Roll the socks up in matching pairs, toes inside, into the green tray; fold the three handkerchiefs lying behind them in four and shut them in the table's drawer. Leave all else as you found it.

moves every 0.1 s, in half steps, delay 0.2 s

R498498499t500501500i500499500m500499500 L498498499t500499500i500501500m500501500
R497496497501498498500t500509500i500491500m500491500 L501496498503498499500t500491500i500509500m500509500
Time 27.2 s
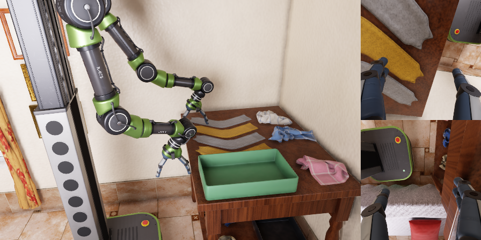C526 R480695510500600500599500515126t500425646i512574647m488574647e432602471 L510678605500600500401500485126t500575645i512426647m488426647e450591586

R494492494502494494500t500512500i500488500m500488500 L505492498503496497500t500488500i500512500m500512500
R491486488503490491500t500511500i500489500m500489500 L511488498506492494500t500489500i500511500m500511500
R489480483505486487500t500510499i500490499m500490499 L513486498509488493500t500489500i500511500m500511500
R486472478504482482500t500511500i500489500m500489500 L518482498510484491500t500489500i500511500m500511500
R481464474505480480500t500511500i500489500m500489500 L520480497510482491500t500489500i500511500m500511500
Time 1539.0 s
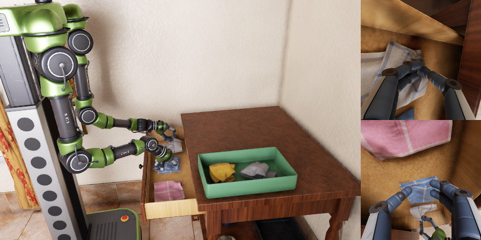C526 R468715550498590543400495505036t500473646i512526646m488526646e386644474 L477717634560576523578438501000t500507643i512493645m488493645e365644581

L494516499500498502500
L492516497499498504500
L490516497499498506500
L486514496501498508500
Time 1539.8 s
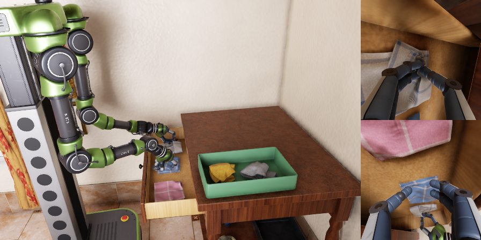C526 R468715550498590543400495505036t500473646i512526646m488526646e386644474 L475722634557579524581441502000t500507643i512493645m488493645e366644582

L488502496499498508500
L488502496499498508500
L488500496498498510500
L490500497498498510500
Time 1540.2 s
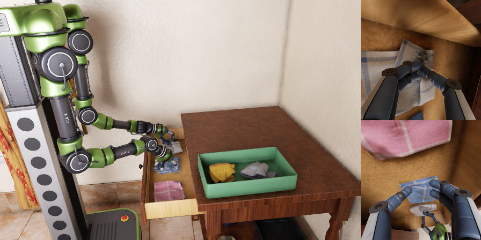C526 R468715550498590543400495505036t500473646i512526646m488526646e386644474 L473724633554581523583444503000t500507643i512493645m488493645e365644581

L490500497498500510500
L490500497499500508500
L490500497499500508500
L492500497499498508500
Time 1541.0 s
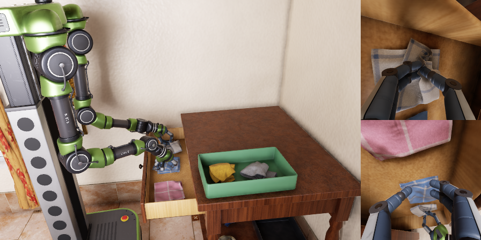C526 R468715550498590543400495505036t500473646i512526646m488526646e386644474 L470724632545586523588452505000t500507643i512493645m488493645e363644581

L496498499499498504500
L496498499499500504500
hold
hold
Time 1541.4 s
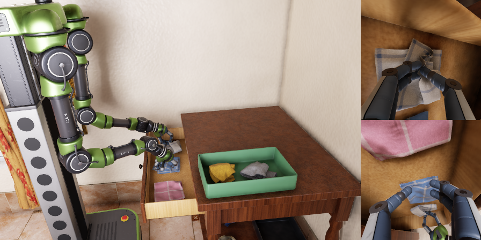C526 R468715550498590543400495505036t500473646i512526646m488526646e386644474 L469724632542588522589455506000t500507643i512493645m488493645e363644581

hold
hold
hold
L500500500500498502500t500491496i500507497m500507497
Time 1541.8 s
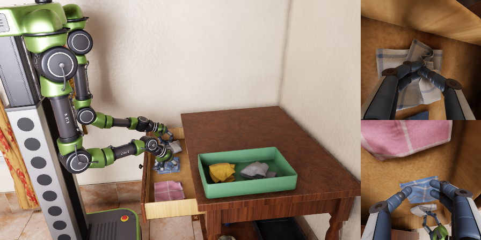C526 R468715550498590543400495505036t500473646i512526646m488526646e386644474 L469724632541588522590457506000t500507643i512493645m488493645e363644581

L504500501499498504500t500483490i500515493m500514493
L506500501499498508500t500476484i500520489m500520489
L508500503498498512500t500476484i500521489
L510500503498498514500
L509498505498496516500
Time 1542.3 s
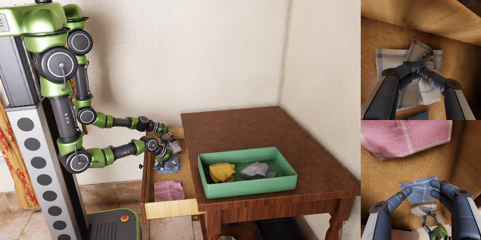C526 R468715550498590543400495505036t500473646i512526646m488526646e386644474 L470724632539589522591458507000t500506643i512493645m488494644e364644581

L509498505498496516500
L509500505498496516500
L509500505498496516500
L509500507497496518500
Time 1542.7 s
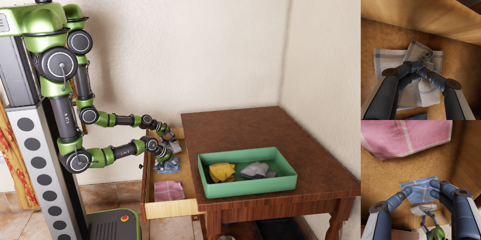C526 R468715550498590543400495505036t500473646i512526646m488526646e386644474 L471725633532592521594466509000t500505642i512494645m488495644e367644583

L509500507497496518500
L509500507497498518500
L509500507498498516500
L507500505498498516500
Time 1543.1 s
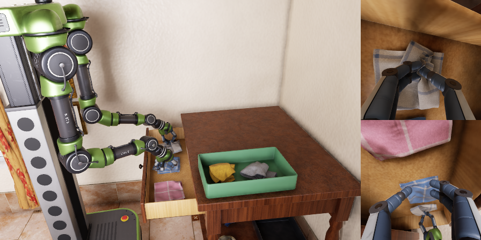C526 R468715550498590543400495505036t500473646i512526646m488526646e386644474 L473725634523595521596474511000t500505642i512494645m488495644e371644585

L509498505498496516500
L507498505498496516500
L505498505500498514500
L503498505500498510500t500477485i500520489m500519490
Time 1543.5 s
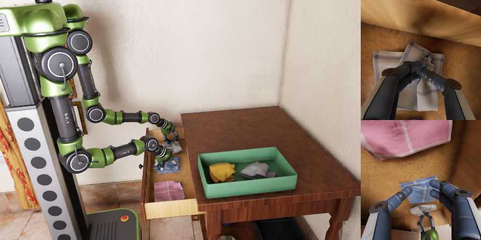C526 R468715550498590543400495505036t500473646i512526646m488526646e386644474 L474725635514597520598483513000t500505642i512494645m488495644e375644587

L502498502499498508500t500483491i500515493m500513494
L500498502t500498499i500503499m500501500
L498498500499500504500t500508502i500494501m500493502
L496498499499500504500t500511503i500491501m500490502
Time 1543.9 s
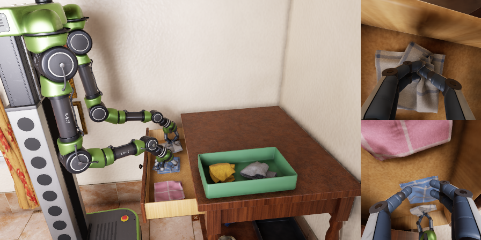C526 R468715550498590543400495505036t500473646i512526646m488526646e386644474 L475725635508598519598489514000t500505642i512494645m488495644e378644589

L496498499499500504500t500513503i500488502m500488502
Lt500507502i500493501m500493501
L496498499499500504500t500505501i500495501m500494501
Lt500504500i500496500m500496500
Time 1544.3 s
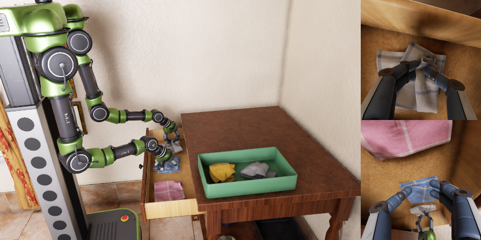C526 R468715550498590543400495505036t500473646i512526646m488526646e386644474 L474725636505598519599492514012t500515645i512486646m488486646e379644589

L496498499499498504500t500505500i500495500m500495500
L496498499499498504500t500503500i500497500m500497500
Lt500505500i500495500m500495500
L498498500499500504500
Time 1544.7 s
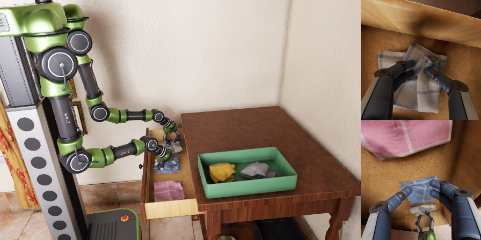C526 R468715550498590543400495505036t500473646i512526646m488526646e386644474 L474725636504598518599494515023t500521646i512480647m488480647e380644589

L498498500499500504500t500506500i500494500m500495500
L498498500499500504500t500503500i500497500
L496498499499500504500t500505500i500495500m500495500
hold
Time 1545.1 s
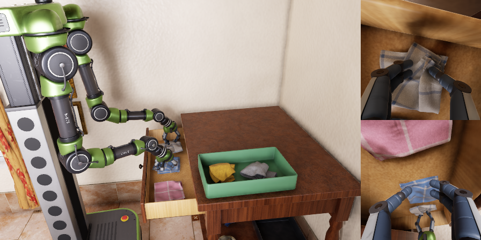C526 R468715550498590543400495505036t500473646i512526646m488526646e386644474 L474725636501598518599496515033t500526646i512475647m488475647e380644589

L496494499t500505500i500495500m500495500
L496492499500500498500
L494488499501500496500
L494486499501500492500
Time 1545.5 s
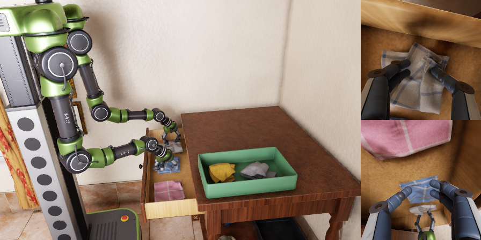C526 R468715550498590543400495505036t500473646i512526646m488526646e386644474 L473725636500598518599498515043t500531646i512471647m488471647e381644590

L492482499502502490500
L492480499502502490500t500504500i500496500m500496500
L490478498502502490500
L490478498501502492500i500496500m500496500
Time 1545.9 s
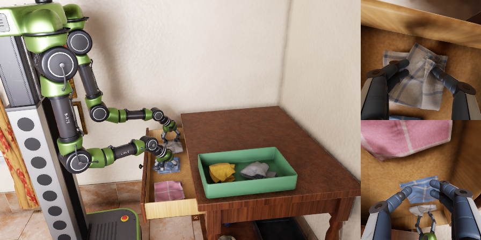C526 R468715550498590543400495505036t500473646i512526646m488526646e386644474 L473723636503598518599495515047t500533646i512468647m488468647e378644589

L490478497501502492500t500502500
L490476497501504492500
L490476497501504492500
L488474496501504492500
